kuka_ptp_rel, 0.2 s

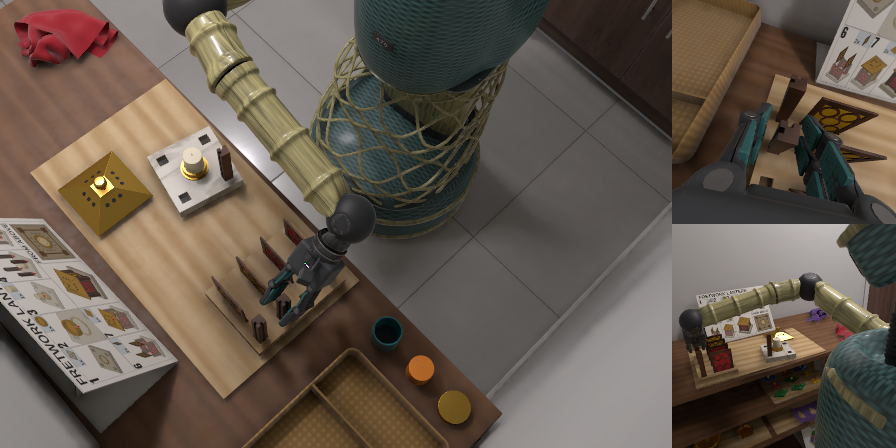R joints 111 0 78 86 68 81 96, 821 257 120, 68 -8 -73, -12 -99 0, 42. Torso joints 484. Camera 1115 534 1506, -32 -21 -92, -65 76 6

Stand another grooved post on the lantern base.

PTP_REL {A1 -0.01, A2 -0.07, A3 -0.03, A4 -0.08, A5 0.03, A6 0.03, A7 0.01}
GRIP(9.3)
